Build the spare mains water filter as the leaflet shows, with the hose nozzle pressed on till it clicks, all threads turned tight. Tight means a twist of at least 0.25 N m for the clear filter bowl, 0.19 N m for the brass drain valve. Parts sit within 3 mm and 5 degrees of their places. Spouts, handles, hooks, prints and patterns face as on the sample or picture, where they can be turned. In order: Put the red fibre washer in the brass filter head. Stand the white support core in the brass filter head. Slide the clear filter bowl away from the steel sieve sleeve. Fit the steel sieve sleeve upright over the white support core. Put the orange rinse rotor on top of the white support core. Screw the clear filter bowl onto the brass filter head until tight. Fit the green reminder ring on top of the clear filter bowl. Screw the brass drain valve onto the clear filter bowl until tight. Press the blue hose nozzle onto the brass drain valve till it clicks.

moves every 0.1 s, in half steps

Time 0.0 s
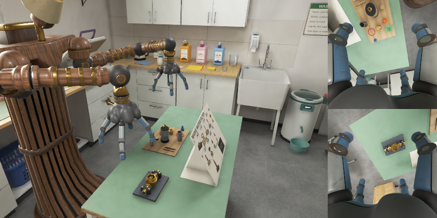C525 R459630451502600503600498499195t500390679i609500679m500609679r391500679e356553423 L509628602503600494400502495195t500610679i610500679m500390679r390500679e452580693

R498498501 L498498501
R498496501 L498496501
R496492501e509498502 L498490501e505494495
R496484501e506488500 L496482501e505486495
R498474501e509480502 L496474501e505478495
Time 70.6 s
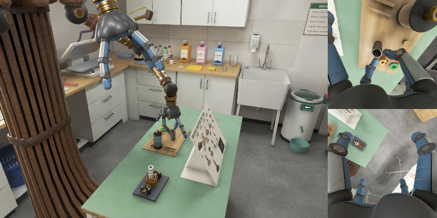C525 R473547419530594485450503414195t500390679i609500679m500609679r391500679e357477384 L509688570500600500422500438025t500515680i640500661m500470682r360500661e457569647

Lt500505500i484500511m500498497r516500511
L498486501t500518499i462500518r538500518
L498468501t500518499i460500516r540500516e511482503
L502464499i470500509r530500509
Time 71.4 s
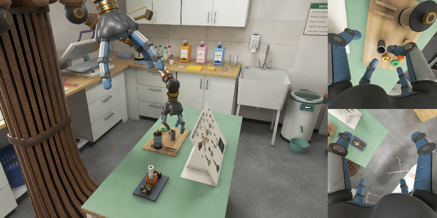C525 R473547419530594485450503414195t500390679i609500679m500609679r391500679e357477384 L513681568500600500421500438044t500532679i586500679m500468679r413500679e460565647

Li488500500r512500500
Li487500500r512500500
Li488500500r512500500
Li488500500r512500500
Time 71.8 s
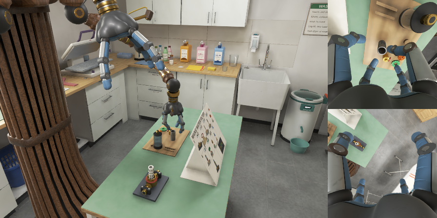C525 R473547419530594485450503414195t500390679i609500679m500609679r391500679e357477384 L513681568500600500422500438044t500532679i572500679m500468679r427500679e460565647

Li488500500r512500500
Li488500500r512500500
L498500501i488500500r512500500
L498504501i488500500r512500500
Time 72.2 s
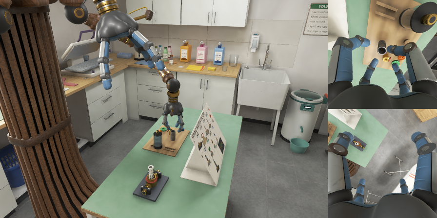C525 R473547419530594485450503414195t500390679i609500679m500609679r391500679e357477384 L513681568500600500422500438044t500532679i560500679m500468679r439500679e460565647

L498506501i488500500r512500500
Li488500500r512500500
L499500502i488500500r512500500
Li488500500r512500500
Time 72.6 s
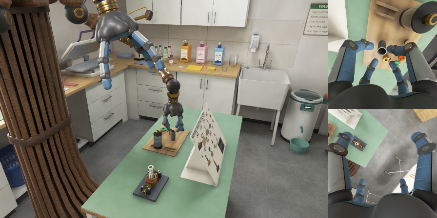C525 R473547419530594485450503414195t500390679i609500679m500609679r391500679e357477384 L513682568500600500422500438044t500532679i545500679m500468679r453500679e460566646

Li488500500r513500500
Lt500499500i499500499m500502499r502500499
Lt500495499i496500498m500507497r505500498
Lt500501500i497500500m500499500r504500500
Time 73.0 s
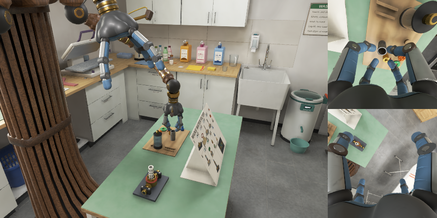C525 R473547419530594485450503414195t500390679i609500679m500609679r391500679e357477384 L513682568500600500422500438041t500531678i538500678m500470678r462500678e460566646

Lt500499499i495500499m500502499r505500499
L496498501t500495498i490500497m500507497r510500497
L496502501t500489495i485500493m500515493r515500493
L498512501t500503502i501500502m500495502r499500502
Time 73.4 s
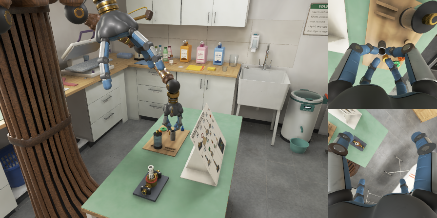C525 R473547419530594485450503414195t500390679i609500679m500609679r391500679e357477384 L513683568500600500422500438024t500523675i525500674m500480674r475500674e460566646

L499524498t500507503i505500504m500491504r495500504
L498532499e504514476
L498534501r497500501
L498526501t500501500
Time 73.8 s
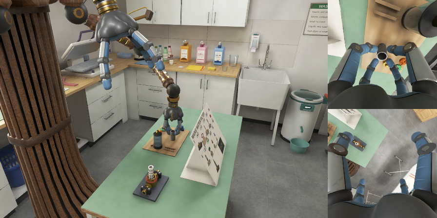C525 R473547419530594485450503414195t500390679i609500679m500609679r391500679e357477384 L513690568500600500422500438044t500532679i532500679m500469679r468500679e459569643

L498514501m500499500
L498504501
hold
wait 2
Lt500496500i496500500m500504500r504500500
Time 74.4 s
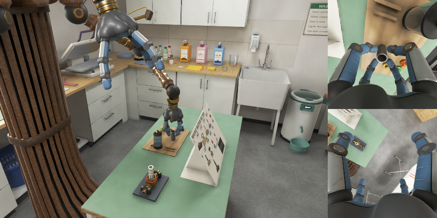C525 R473547419530594485450503414195t500390679i609500679m500609679r391500679e357477384 L513691568500600500422500438045t500532679i532500679m500468679r468500679e459570642

Lt500495500i495500500m500505500r505500500
Lt500495500i494500500m500505500
Lt500495500i494500500m500505500r505500500
Lt500495500i494500500m500505500r505500500
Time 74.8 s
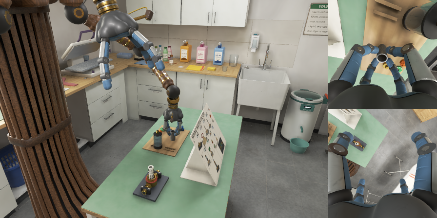C525 R473547419530594485450503414195t500390679i609500679m500609679r391500679e357477384 L513691568500600500422500438035t500527679i527500679m500472679r472500679e459570642

Lt500495500i494500500m500505500r505500500
Lt500497500i497500500m500503500r505500500
Lt500497498i494500497m500506497r505500498
Lt500492495i488500493m500512493r511500494
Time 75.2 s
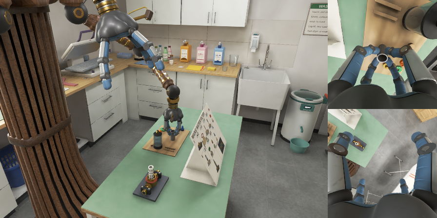C525 R473547419530594485450503414195t500390679i609500679m500609679r391500679e357477384 L513691568500600500422500438029t500524679i524500680m500475680r475500680e459570642

Lt500488493i481500489m500519490r517500490
L498492501t500488493m500518490r517500490
L498474501t500488494
L496454491500502500500
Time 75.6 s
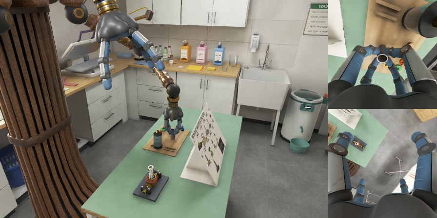C525 R473547419530594485450503414195t500390679i609500679m500609679r391500679e357477384 L513688568500600500421500438027t500523678i523500679m500476679r476500678e459569643

L487442466500506500500e520474491
L477444438500508500500e528476472
L474456418500508500500e529488453
L471470406501510502500e527498439
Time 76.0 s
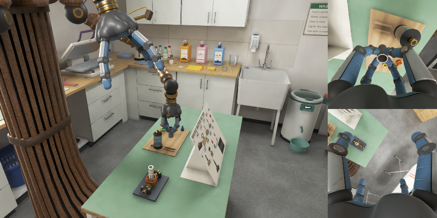C525 R473547419530594485450503414195t500390679i609500679m500609679r391500679e357477384 L509678556500600500419500442027t500523678i523500679m500477678r476500678e463564640

L471474404501510502500e528500433
L469476405500510500500e525498431
L469474407500512500500e522496428
L469472407500512500500e520496426
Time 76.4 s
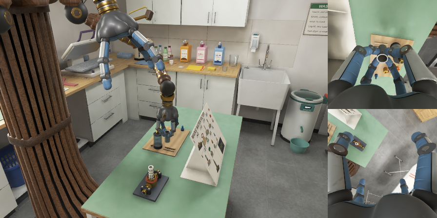C525 R473547419530594485450503414195t500390679i609500679m500609679r391500679e357476384 L503672532500600501413500450027t500523678i523500679m500477678r476500678e469564626

L468474409498512501500e519496425
L469474407498514501500e517494423
L471474406499514498500e513494418
L471474406499512498500e511494414
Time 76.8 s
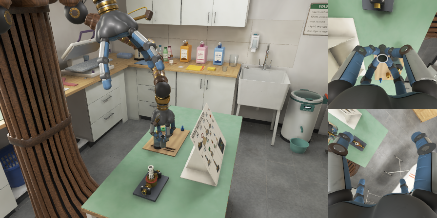C525 R473547419530594485450503414195t500390679i609500679m500609679r391500679e357476384 L497667514500600500409500458027t500523678i523500679m500477678r476500678e473562610

L472474408498512501500e508492413
L470474409498512501500e506490412
L470474409498512501500e501490411
L470474409498512499500e497492410
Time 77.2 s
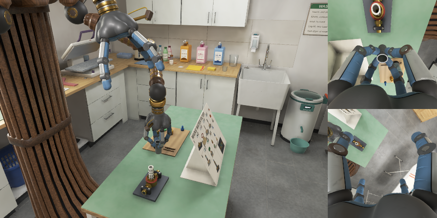C525 R473547419530594485450503414195t500390679i609500679m500609679r391500679e357477384 L490661490500600500405500467027t500523678i523500679m500477678r476500678e474560591

L470472409499510498500e492490407
L470474409500508500500e487488404
L472476410498508501500e483488405
L475484420498508499500e479492414
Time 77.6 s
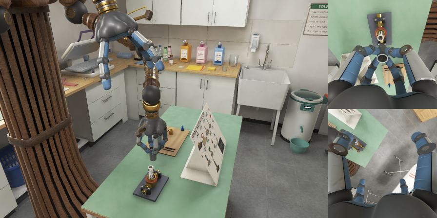C525 R473547419530594485450503414195t500390679i609500679m500609679r391500679e357476384 L485657472499600501404500473027t500523678i523500679m500477678r476500678e472557572

L480506449e479502437
L490520478498502499500
L497516497
hold
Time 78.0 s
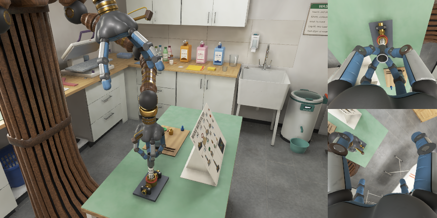C525 R473547419530594485450503414195t500390679i609500679m500609679r391500679e358476384 L482660464500600500403500475027t500523678i523500679m500477678r476500678e469558564

hold
hold
hold
hold
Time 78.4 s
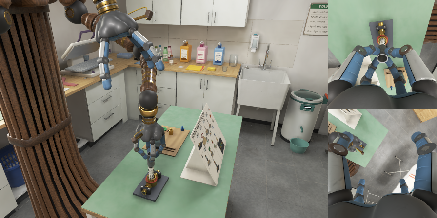C525 R473547419530594485450503414195t500390679i609500679m500609679r391500679e357476384 L482660464500600500403500475027t500523678i523500679m500477678r476500678e469558564

L498500501
L498504501
L496508501502500499500
L497508503
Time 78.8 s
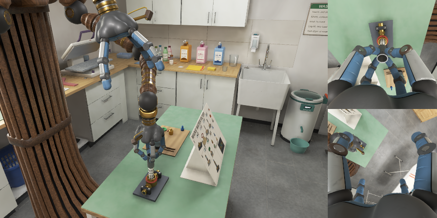C525 R473547419530594485450503414195t500390679i609500679m500609679r391500679e357476384 L482661464500600501403500475027t500523678i523500679m500477678r476500678e468558563

L499508502500500500500
L499508504
L497508505
L499508504
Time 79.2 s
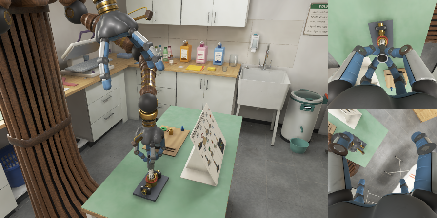C525 R473547419530594485450503414195t500390679i609500679m500609679r391500679e357476384 L482663464500600501403500475027t500523678i523500679m500477678r476500678e467559562

L499504502
hold
Lm501517491
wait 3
L499498504
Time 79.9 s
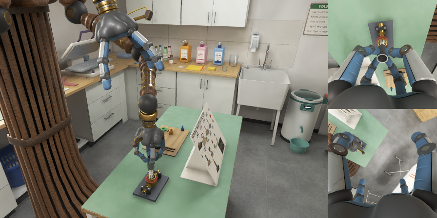C525 R473547419530594485450503414195t500390679i609500679m500609679r391500679e357476384 L482664464500600500403500475027t500523678i523500679m500477678r476500678e467560562

L500498506
hold
hold
hold
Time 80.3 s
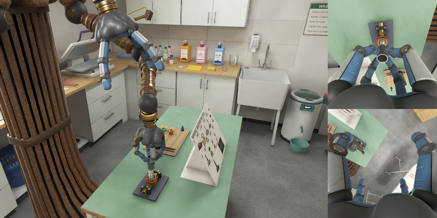C525 R473547419530594485450503414195t500390679i609500679m500609679r391500679e357476384 L482664464500600500403500475027t500523678i523500679m500477678r476500678e467560562

L497514503
L497532503
L499546504
L499550504e479520475
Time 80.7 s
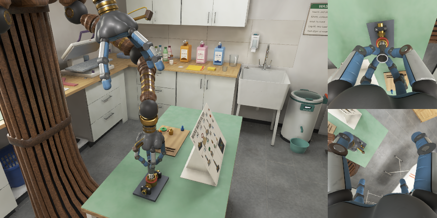C525 R473547419530594485450503414195t500390679i609500679m500609679r391500679e357476384 L482672464500600501403500475027t500523678i523500679m500477678r476500678e465563561

L497550503e478518473
L499542502
L499530502
L499518504
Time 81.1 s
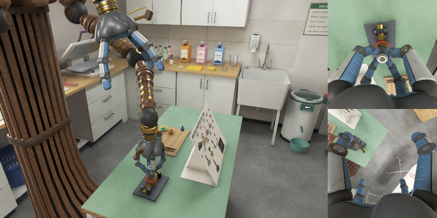C525 R473547419530594485450503414195t500390679i609500679m500609679r391500679e357476384 L482680464500600501403500475027t500523678i523500679m500477678r476500678e461567557

hold
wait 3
Lt500494497i491500495m500509496r508500496
Lt500501500i499500500m500501500r501500500
Li501500500m500499500r499500500
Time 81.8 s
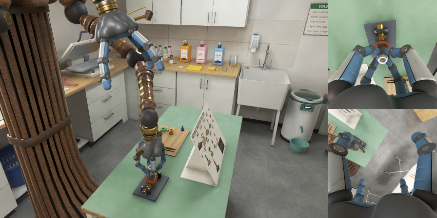C525 R473547419530594485450503414195t500390679i609500679m500609679r391500679e357476384 L482681464500600500403500475029t500524679i524500679m500476679r475500679e460567557

Lt500501500i501500500m500498500r499500500
Lt500502499i502500499m500498499r498500499
Lt500503499i502500499m500498499r498500499
Lt500508500i509500500m500493500r492500500
hold
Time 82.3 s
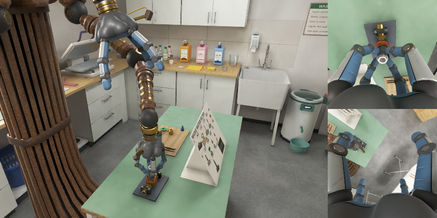C525 R473547419530594485450503414195t500390679i609500679m500609679r391500679e357476384 L482681464500600500403500475036t500528678i527500678m500472678r472500678e460567557

Lr495500501
Li502500500
hold
hold
L497486503
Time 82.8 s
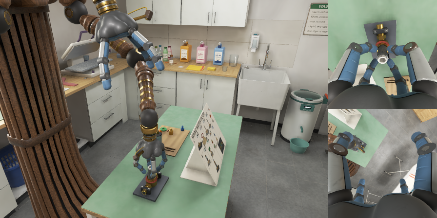C525 R473547419530594485450503414195t500390679i609500679m500609679r391500679e357476384 L482681464500600500403500475046t500533679i533500679m500467679r467500679e460567557

L497466505
L501440510498500499500
L499416519494500493500e541464545
L499410535492500486500e547460568
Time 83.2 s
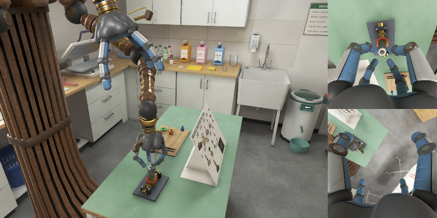C525 R473547419530594485450503414195t500390679i609500679m500609679r391500679e357476384 L482669466503600498403502475046t500533679i533500679m500467679r467500679e467563565

L502422553489498480500e542470588
L500440570486498477500e533482603
L501460591483500475500e525492619
L503482605483500474500e511504629
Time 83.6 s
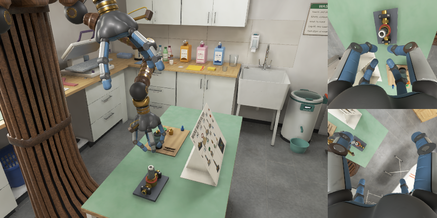C525 R473547419531594485450503414195t500390679i609500679m500609679r391500679e357477384 L484655480520597487405517474046t500533679i533500679m500467679r467500679e475558589

L504502609483498474500e497514629
L502512609483498474500e483520624
L502516609486498477500e474522623
L503516607486498479500e469518618
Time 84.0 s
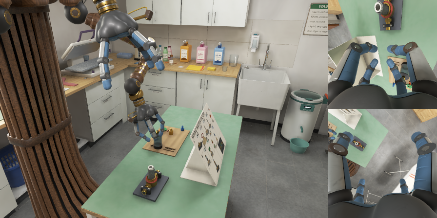C525 R473547419531594485450503414195t500390679i609500679m500609679r391500679e357477384 L485656500537590476409529470046t500533679i533500679m500467679r467500679e472561618

L505516606489498482500e466512613
L506516608493498487500e462504607
L505516606494498493500e464492598
L505516606e468480591
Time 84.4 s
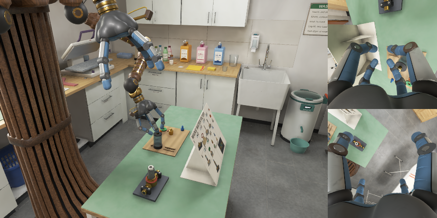C525 R473547419531594485450503414195t500390679i609500679m500609679r391500679e357477384 L487660525548582470414537466046t500533679i533500679m500467679r467500679e463562643

L507516606501500502500e474468581
L509514605504498507500e481456569
L509512603507498513500e492444556
L509514603511498518500e503434543
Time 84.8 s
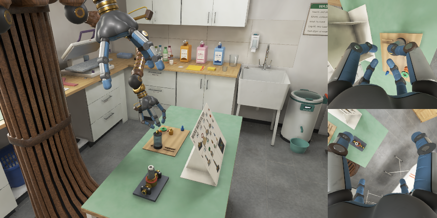C525 R473547419531594485450503414195t500390679i609500679m500609679r391500679e357477384 L489663548544585472412534466046t500533679i533500679m500467679r467500679e458553660

L509514603514498521500e516420529
L511514603515498525500e519418518
L512522598517498526500e505450517
L510534594518498528500e490488517
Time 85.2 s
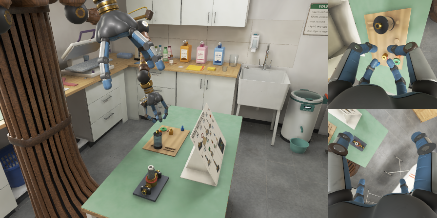C525 R473547419530594485450503414195t500390679i609500679m500609679r391500679e357477384 L491668571529594482408522467046t500533679i533500679m500467679r467500679e459540667

L508552585518498530500e486522508
L506568569518500530500e493546487
L506584546518500528500e496572468
L503586528517498525500e504574453
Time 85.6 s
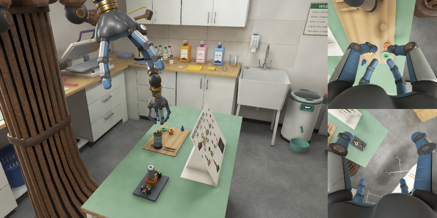C525 R473547419531594485450503414195t500390679i609500679m500609679r391500679e357477384 L492683587508600494405506469046t500533679i533500679m500467679r467500679e455549667

L499570513512498515500e505560455
L499548504506500507500e496546470
L496522501e494528485
Le500512492
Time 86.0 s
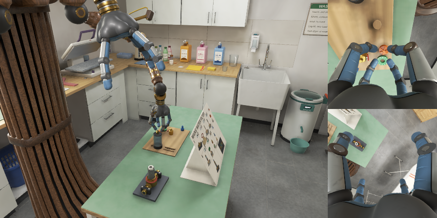C525 R474547419530594485450503414195t500390679i609500679m500609679r391500679e357476384 L492694588499600500405499469046t500533679i533500679m500467679r467500679e454558661

hold
hold
hold
hold
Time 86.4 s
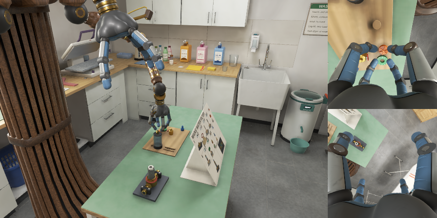C525 R473547419531594485450503414195t500390679i609500679m500609679r391500679e357477384 L492694589500600500405500469046t500533679i533500679m500467679r467500679e454559661

L499500498
L499500496
hold
hold
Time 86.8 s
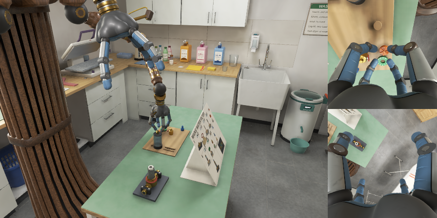C525 R473547419530594485450503414195t500390679i609500679m500609679r391500679e357477384 L492695588500600500405500468046t500533679i533500679m500467679r467500679e454559661

hold
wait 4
L498498501
hold
L498498501500502500500
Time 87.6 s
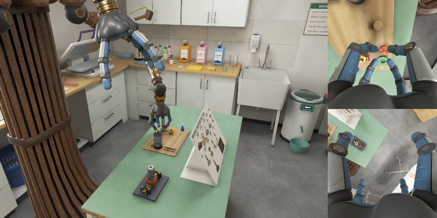C525 R473547419530594485450503414195t500390679i609500679m500609679r391500679e357477384 L492695588500600500405500469046t500533679i533500679m500467679r467500679e454559661

L497498503500508500500
L495498503502510499500
L491498506500508500500
L491500506500506500500
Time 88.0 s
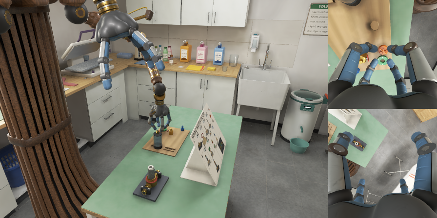C525 R473547419530594485450503414195t500390679i609500679m500609679r391500679e357477384 L491694589500600500403500474046t500533679i533500679m500467679r467500679e455558661

hold
L496498501
hold
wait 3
L496498501
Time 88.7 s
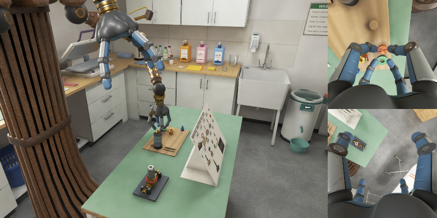C525 R473547419530594485450503414195t500390679i609500679m500609679r391500679e357477384 L491694589500600500403500475046t500533679i533500679m500467679r467500679e455558661

hold
hold
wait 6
L496516501
L496534501e485538490
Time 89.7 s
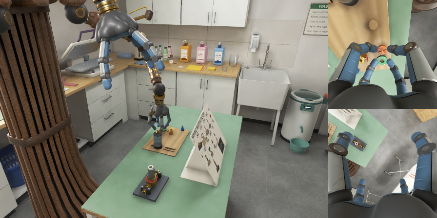C525 R473547419530594485450503414195t500390679i609500679m500609679r391500679e357477384 L491695589500600500403500475046t500533679i533500679m500467679r467500679e454559661

L496536501e479546491
L498526501e481538492
L500514500
hold
